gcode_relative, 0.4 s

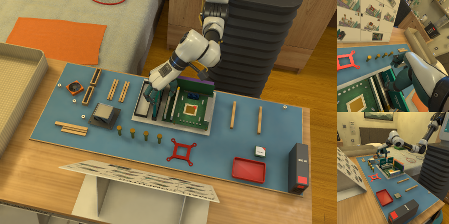R 564 -282 145, 0 -1 -100, 64 -77 1, 56, tips 15 11 125, 23 82 126, 7 82 125, -10 40 66, -22 39 60. Base. Camera 1259 -161 1113, -55 -7 -83, -20 98 5

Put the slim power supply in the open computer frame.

G91 G1 X9.2 Y12.3 Z0.6 A0.2 B0.1 C16.4 S55.5
